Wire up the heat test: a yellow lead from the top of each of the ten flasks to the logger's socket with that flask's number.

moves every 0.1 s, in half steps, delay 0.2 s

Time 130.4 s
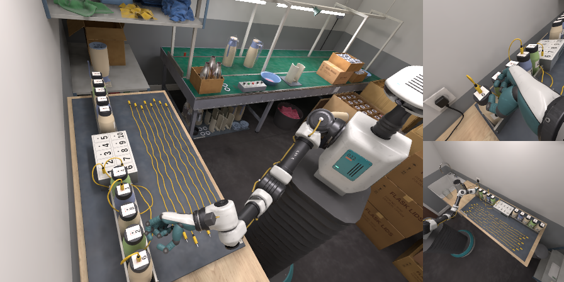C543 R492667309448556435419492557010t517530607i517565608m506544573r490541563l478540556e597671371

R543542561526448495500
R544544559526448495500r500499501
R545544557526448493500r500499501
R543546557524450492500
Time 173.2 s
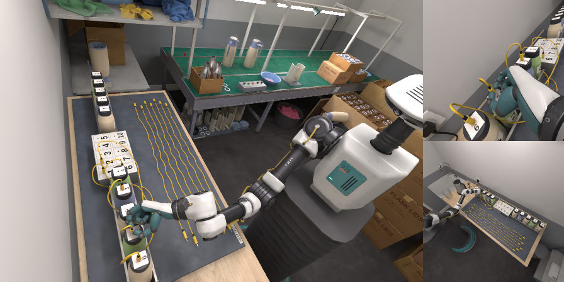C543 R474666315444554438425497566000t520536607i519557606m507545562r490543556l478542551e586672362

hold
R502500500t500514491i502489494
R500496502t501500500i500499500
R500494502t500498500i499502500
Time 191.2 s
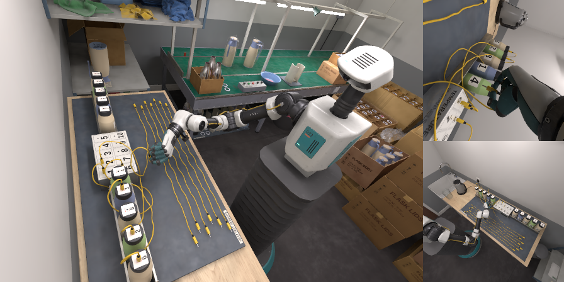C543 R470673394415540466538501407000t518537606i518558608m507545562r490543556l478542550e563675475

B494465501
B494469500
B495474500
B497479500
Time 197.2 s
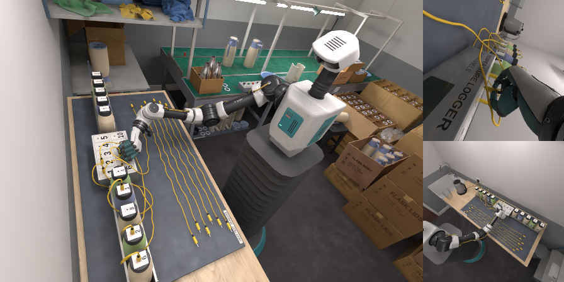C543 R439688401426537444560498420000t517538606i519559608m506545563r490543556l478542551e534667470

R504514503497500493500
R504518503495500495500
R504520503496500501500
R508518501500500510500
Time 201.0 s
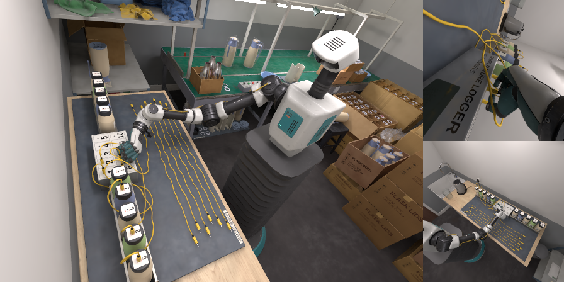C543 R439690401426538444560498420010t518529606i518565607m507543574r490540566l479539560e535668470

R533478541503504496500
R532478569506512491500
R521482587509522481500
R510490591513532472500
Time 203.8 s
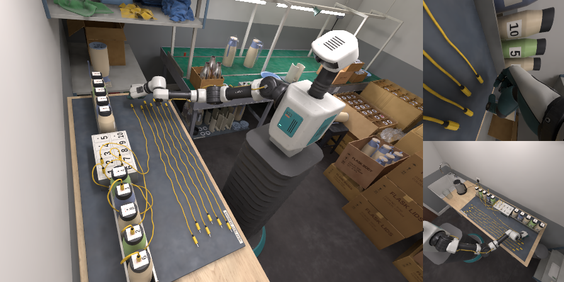C543 R427702529474577558409501458010t518529606i518565607m507543574r490540566l479539560e541660507

hold
hold
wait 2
R505496497
R505496495
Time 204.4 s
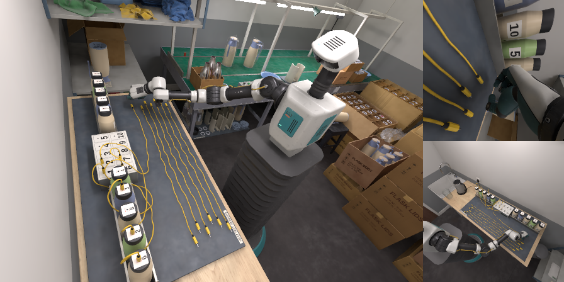C543 R427703529473577558409500458010t518529606i518565607m507543574r490540566l479539560e541660507

hold
hold
hold
R493508493500498500500
R482522485500496500500
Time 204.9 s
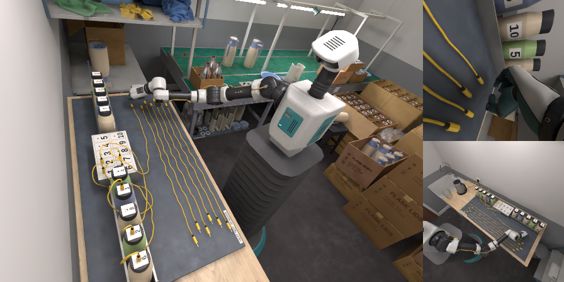C543 R427703528473577558409500458010t518529606i518565607m507543574r490540566l479539560e541661507

R478538478500492500500
R478542478500492500500
R489538484500494500500
R499528492
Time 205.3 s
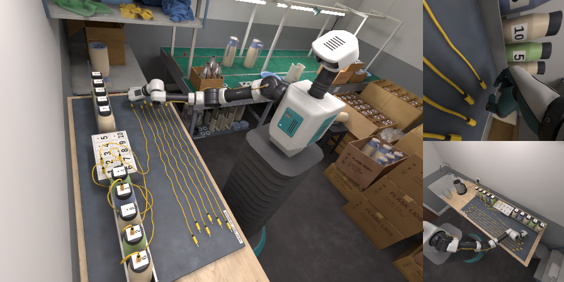C543 R424706527472577557410500456010t518529606i518565607m507543574r490540566l479539560e537661500

R506520499
R508514499
R509514497
R511518496t500502500i500498500r500500499
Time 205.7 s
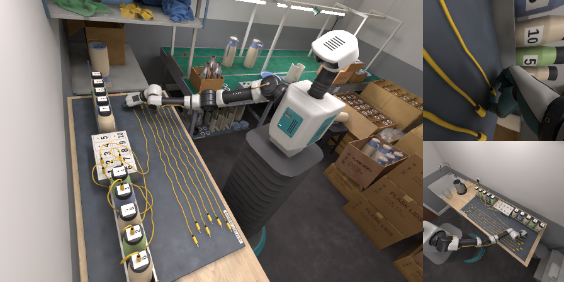C543 R421715524470577556412500453010t517530606i518565607m507543574r490540566l479539560e532659492

R511520496t501505499i501495499m500500497r500500497l500500498
Rt502509497i502491497
Rt502509497i502490497m500500497r500500497l501500497
Rt502505499i501494499m500500497r500500497
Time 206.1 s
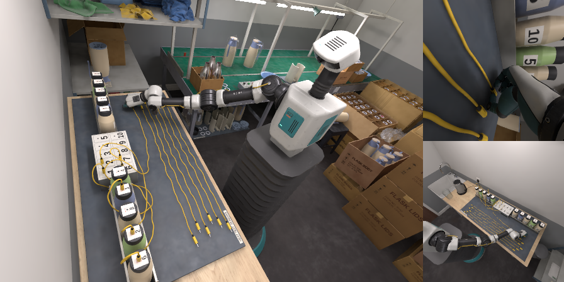C543 R421715524468576556412499453008t516531605i518564606m507543574r490540565l479539559e531658490

Rt501502500i500497501m500500497r500500497l501501497
Rt501500501i500499502m500500497r500500497
Rt501502500i500496500m500500497r500500497l500500498
Rt502507498i501492498m500500497l500500498
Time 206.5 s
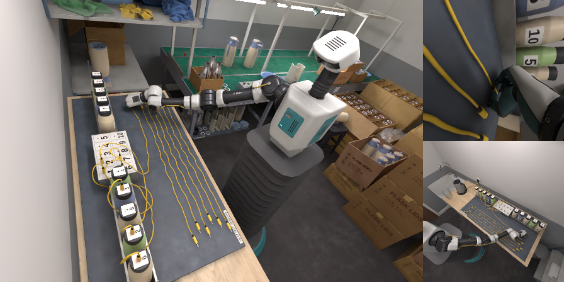C543 R421716524468577556412499452001t517536604i519560605m507543569r490540562l479540556e531658490

Rt502508497i501492497m500500497r500501498l500500498
Rt502510496i502490497m500500497r499501498l500501498
Rm500501498l500501498
Rm500501498r499501498
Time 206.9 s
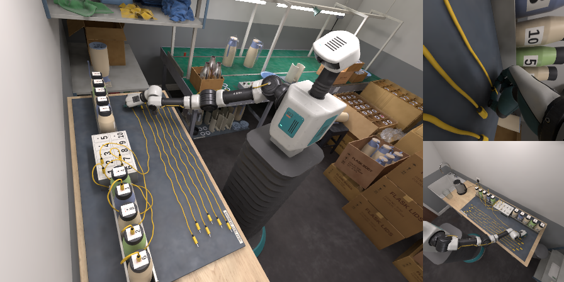C543 R421716524468577556412499452000t517536604i519560605m507543566r491540559l479540553e531658490

R512514500i502489496m500501499l500501499
R512504500
R510496500t502510495r500502499
R508488499
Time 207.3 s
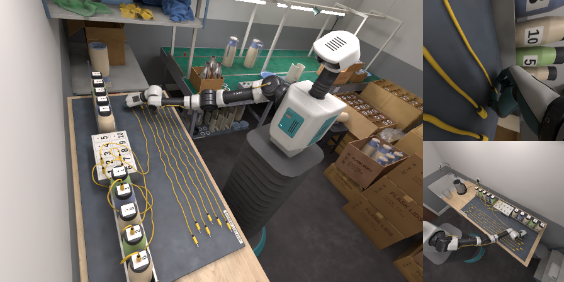C543 R421715524468577556412498452000t517537604i519560606m507545563r490541557l478541551e531658490

R506472501t502511495i501488495
R504448501t501509496i500490495
R504430499493508505500t501505498i499494497m500501499l500500499
R507420495480518511500
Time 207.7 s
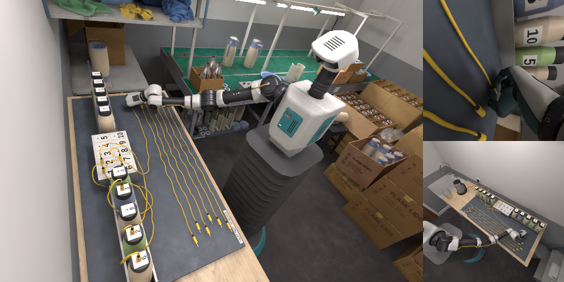C543 R421714524470577556412500453000t517537605i520559607m507545563r490543556l478542551e533660493

R507422485467526514500t501507496i501493496
R506428469462530518500t501506497i501495497
R504438454460532519500t501505497
R504444446460532519500
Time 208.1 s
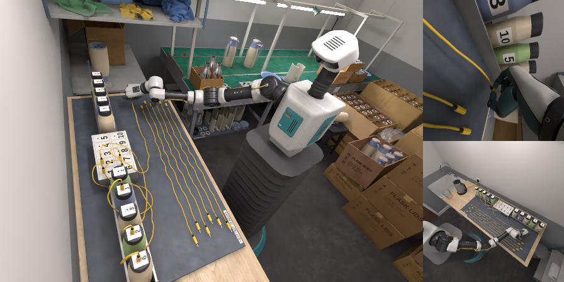C543 R421701523471580552408492461001t518536606i518558607m507546562r490543556l478542550e537659502

R504450442458532517500
R505454440458532517500
R505456438458532519500
R505456438460534519500
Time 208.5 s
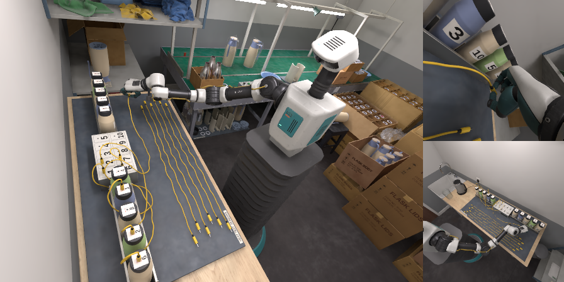C543 R422688512469590532405470491001t518536606i518558607m507546562r490543556l478542550e540660505

R505456438460534519500
R505458436458532519500
R503458436458532519500
R503458438460532517500
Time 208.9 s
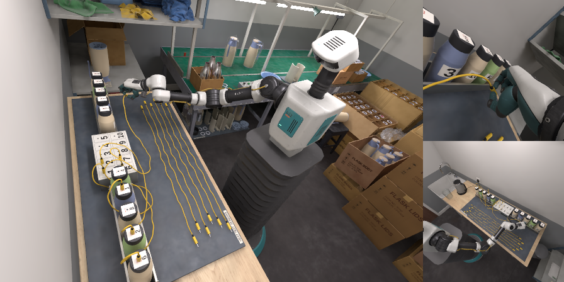C543 R422680498462591513412460523001t518536606i518558607m507546562r490543556l478542550e540663502

R505458438460532517500
R505458436460532519500
R505458436460532519500
R503458436460532517500
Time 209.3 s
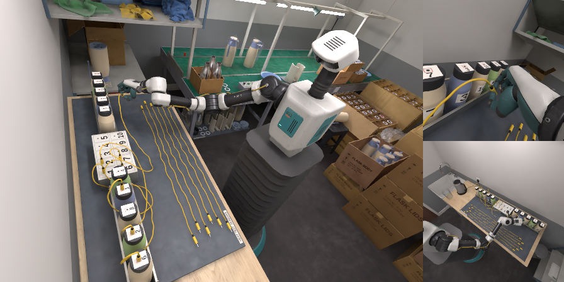C543 R422672485451587497426460554001t518536606i518558607m507546562r490543556l478542550e538666492

R503458436460532517500
R501458435460532519500
R497462437460532519500t499505498
R491464435460532519500
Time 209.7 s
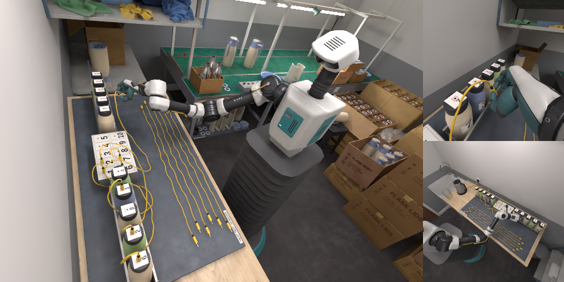C543 R422664473440579487444470577001t518536606i518558607m507546562r490543556l478542550e536668478

R482472442463530516500
R470484452469524515500
R464496465478518510500
R463504479487510506500
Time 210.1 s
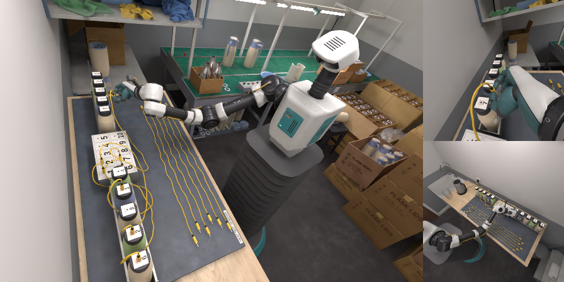C543 R419657459426565482466488593001t517536606i518558607m507546562r490543556l478542550e532664462

R475504491
hold
R502498500
hold
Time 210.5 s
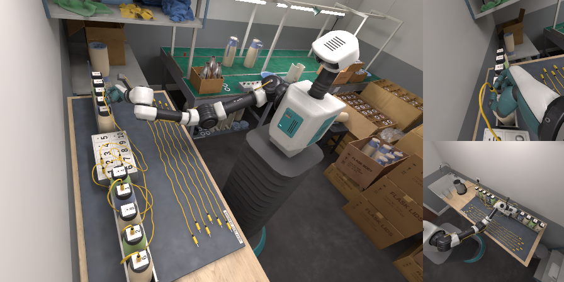C543 R411657453420558482478500597001t516536606i518558607m507546562r490543556l478542550e529657454

hold
hold
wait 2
R504494501
hold
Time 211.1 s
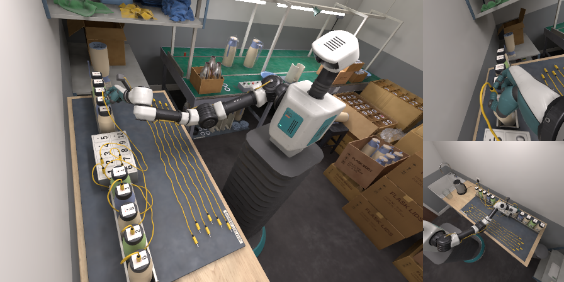C543 R410657453421558482477500597001t516536606i518558607m507546562r490543556l478542550e528657454

hold
R504496501
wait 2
R499506496496500501500
R493516493492500501500
R495518493492500501500
R501512496
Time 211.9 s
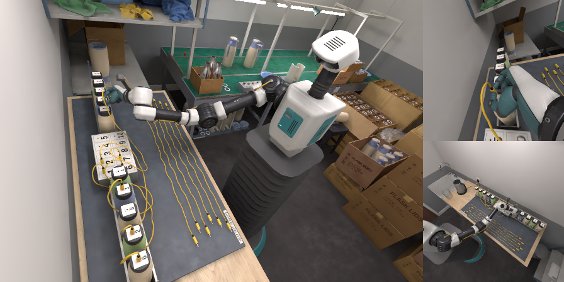C543 R410658453420557480477502597001t516536606i518558607m507546562r490543556l478542550e528657454

R504510499
R504508501
R504506501
R504506501
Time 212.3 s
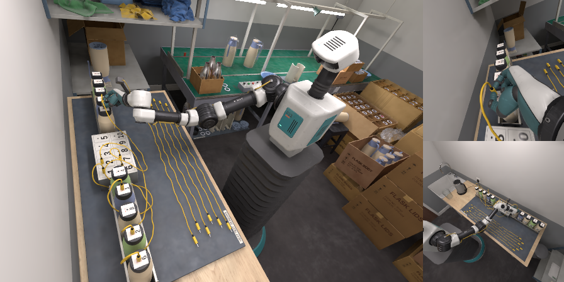C543 R409662452420557479477504597001t516536606i518558607m507546562r490543556l478542550e528657454

hold
R504498499
hold
hold
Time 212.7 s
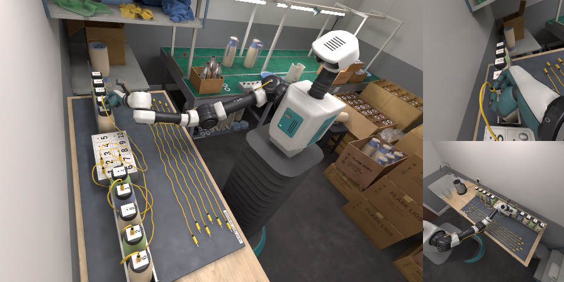C543 R409663452420557479477504597001t516536606i518558607m507546562r490543556l478542550e529657454

hold
hold
R504498499
hold
hold
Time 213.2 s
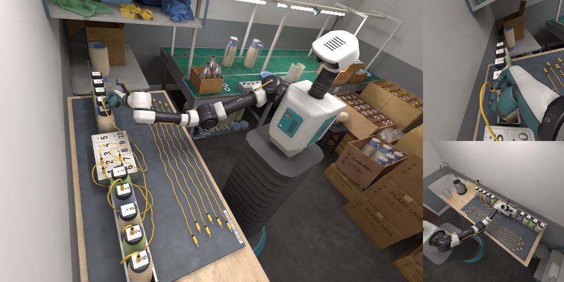C543 R409663452420557479477504597001t516536606i518558607m507546562r490543556l478542550e529657454

Rt501505498
Ri501494497
Rt502507497i502493496
R502496498500500498500t502512494i502489493m500499501r500500501l501500501
R502496498503500494500t503519489i503483488
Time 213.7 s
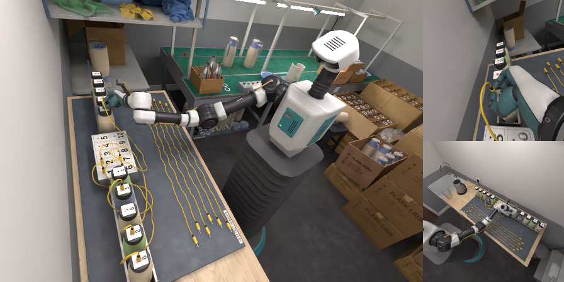C543 R409664452420557479477504597001t516536606i518558607m507546562r490543556l478542550e529658454

R503498496505500495500t502515491i503486491r499500500
R503500496506500501500t502511494i502490494m500500499r500500499l500500499
R504502499503500505500t502513493i502488493
R504504501497500506500t503515491i503486491
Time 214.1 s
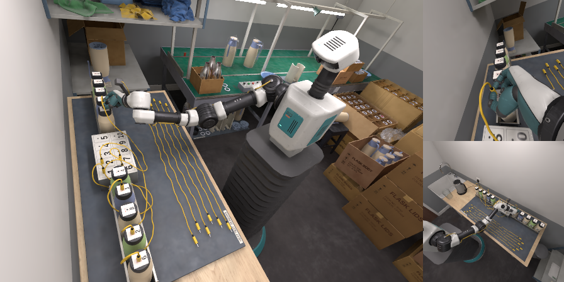C543 R409664452422559480477504597001t517536606i519558607m507545563r490543556l478542551e528656453

R504504501493500503500t503518489i504484489
R502504502492500497500t503520487i503482487m500500501l500500501
R500506500497500493500t503522486i504480486
R501508496505500493500t504523484i505479485
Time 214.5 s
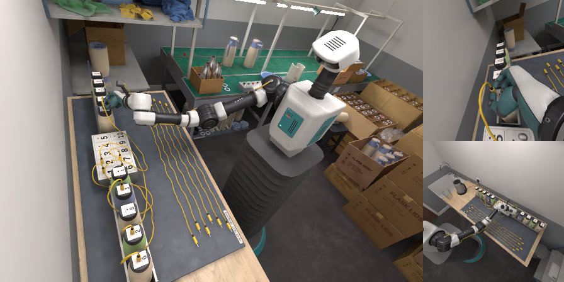C543 R409664452420557480477503597001t517536606i519558607m507545562r490543556l478542550e529658454

R503506494511500498500
R505508497509500504500
R506510499503500509500
R506510499492500509500
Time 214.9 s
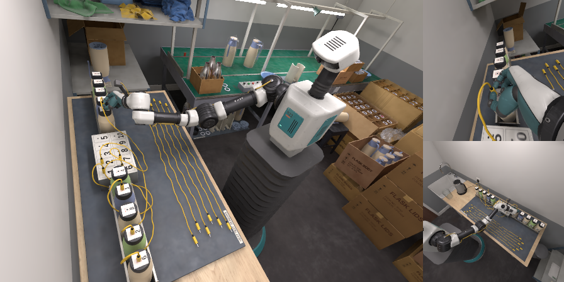C543 R409665452422560481478502597001t517536606i519558607m507545563r490543556l478542551e528656453

R504510501487500502500
R500510502487500494500
R498508500494500489500i504480487
R499508496504500489500
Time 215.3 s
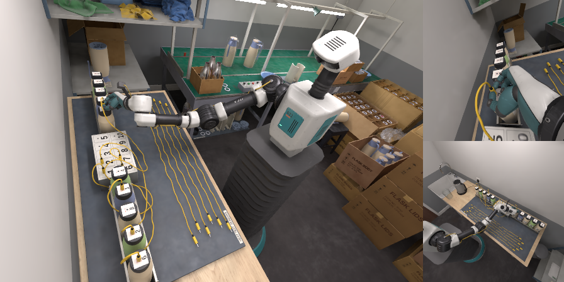C543 R409665452419556480478502597001t519536607i519558606m507545563r490543556l478542551e529658454

R501508494509500494500
R503508496504500501500
R505508497499500504500
R504508499499500504500
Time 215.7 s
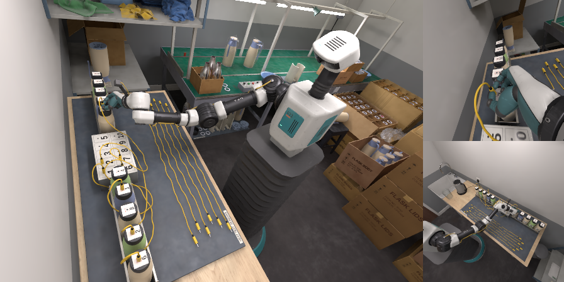C543 R409666452423560480478504597001t519536607i519557606m507545563r490543556l478542551e528656453

Rt501524482i504481488
hold
hold
R502502500t500513492i502489495
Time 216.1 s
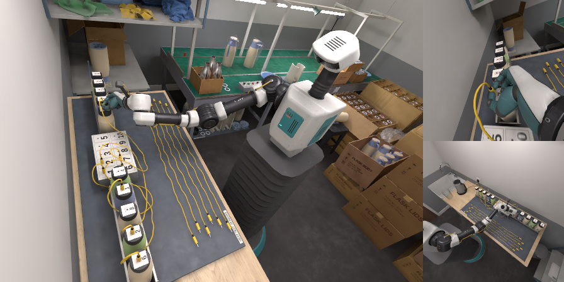C543 R409666452421558480478503597001t519536607i519557606m507545563r490543556l478542551e529657453

R502498502t501500500i500499500
Rt500498500i500502500
Rt500495500i500504500
R502496500502498502500t500495501i500505500
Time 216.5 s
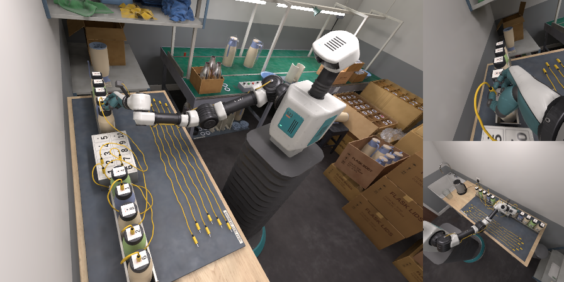C543 R409666452421558480478503597001t519535607i519557606m507545563r490543556l478542551e529657454

R500492500503498505500t500497500i500502500
R500492500503496505500t499498500i499502501m500499505r500498504l501498502
R500494498503496505500t499499499m500498507l500499503
Rm500498508r500498507l501498506
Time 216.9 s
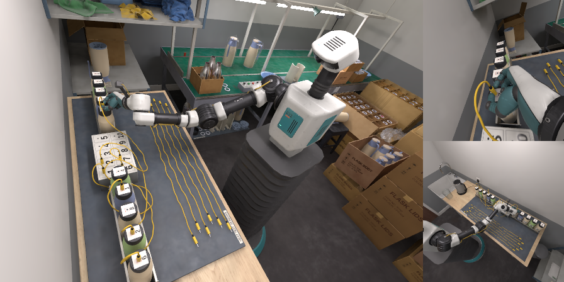C543 R408666452421558480477502597008t519531607i519562606m507545563r490543556l478542551e529657454

Ri500501501m500500506r500500504l501499504
Rt499500500i500501501m500501504r500500503l501500502
Rr500500502l500500502
Rm499500502r500500502l500500502
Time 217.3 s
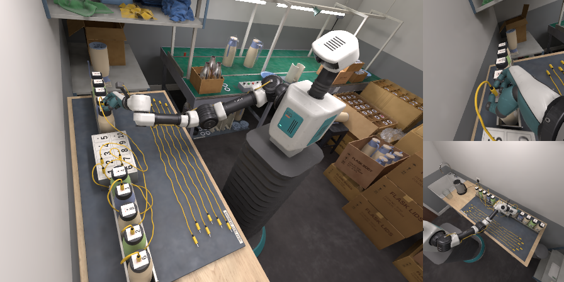C543 R408666452420557479475500597008t518530606i518563607m507543571r490541562l478539556e529658454

Rt500505500i500495500r500499503l500499503
hold
Ri500495500
Ri501495500
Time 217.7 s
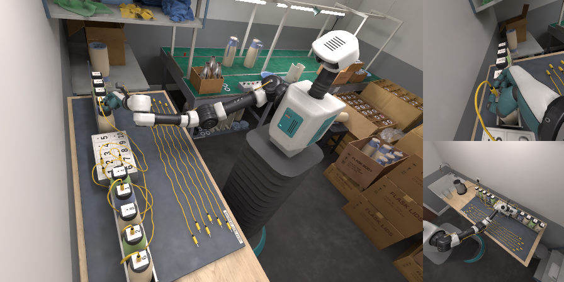C543 R408666452420557479475500597006t517532607i518562608m506543574r490540565l478539559e529658454

Rt500497500i501495500
Rt500498499i500499499
Rt501508495i501492494m500500498r500500499l501501499
Rt502518490i503485489m501500497r500500497l501501497
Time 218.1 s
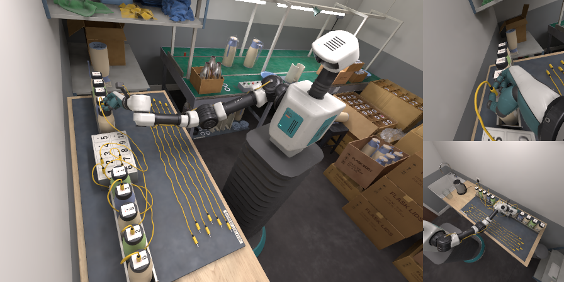C543 R408666452420557479475500597003t518532607i519557609m506543574r490540566l478539560e529658454

Rt503523486i505480485
Rt503521487m500500497r500500497l501500497
Rt503521488i505479486m500500497r500500497l501500498
R504494501t502516491i504482489m500500497l500500498
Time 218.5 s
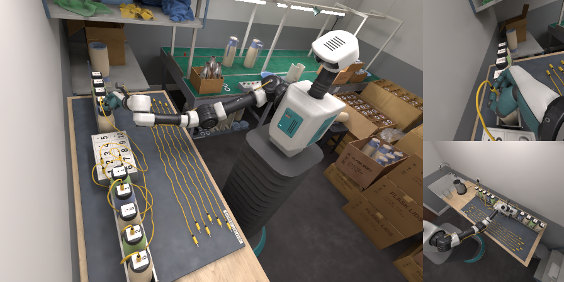C543 R408666452420557479475500597000t518535605i519556607m507543572r490540564l479540557e529658454

Rt501512494i503486492m500500497r500500497l500500498
Rt501509495i502489493m500500497l500500498
Rm500500497r500501497l500501498
Rm500500497r500501497l500501498
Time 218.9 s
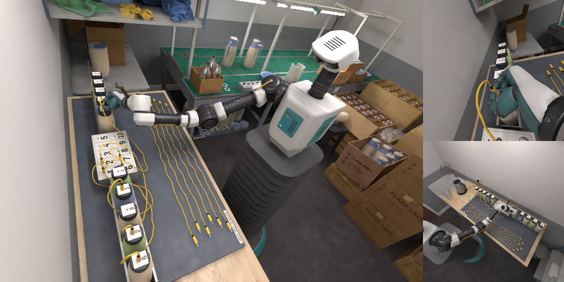C543 R408666452420557479475500597000t518535606i519556608m507543568r490540560l479540554e529658454

hold
Rt501513493i499487491m500501498r500501498l500501498
R504494501502500502500t502517491i500484488
R504494499503500505500t503519489i501482486m500501499r499502499l500501499
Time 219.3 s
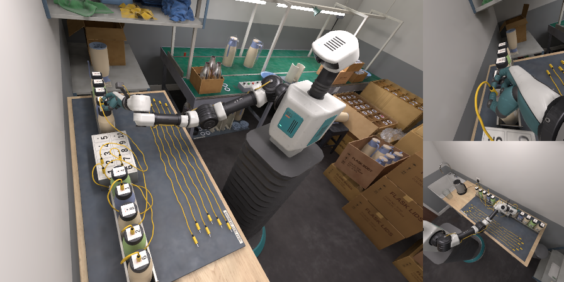C543 R408666452420557479475500597000t518535605i522555608m507543564r490541557l479541552e529658454

R504498499505500505500m500501499
R506502499
R506506499504500499500t503520487i504481485r500501500
R505510497505500495500t503522486i505479483
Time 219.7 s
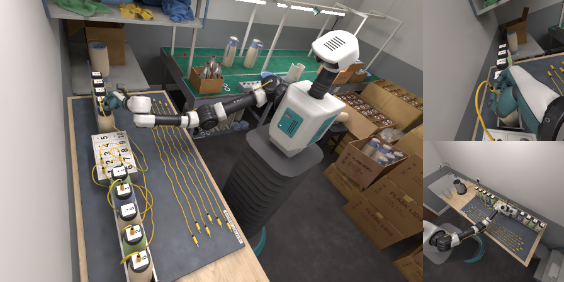C543 R408666452419555481475498597000t517535606i519555608m507545563r490542556l478542551e529658454

R505514497507500497500
R505516497508500503500
R506518499501500506500
R508518501493500505500
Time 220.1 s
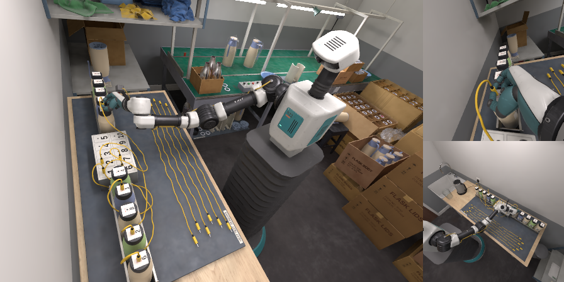C543 R408666452419556483475494597000t518536605i519555608m507545563r490543556l478542551e529658454

R508518503488500500500
R506518503487500492500
R504518501494500487500
R503516496504500487500
